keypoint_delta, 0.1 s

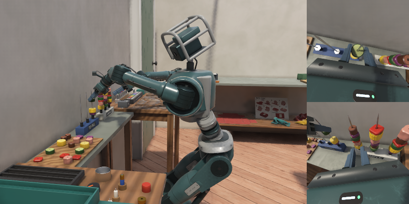R -254 314 1769, -84 50 -21, -24 1 97, 16. L -369 315 1597, -68 73 12, 17 0 99, 36. Base. Camera 1264, 0 21 98, 100 0 0

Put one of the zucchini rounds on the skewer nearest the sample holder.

R500500500 L501532500498500495500500504 B500500500
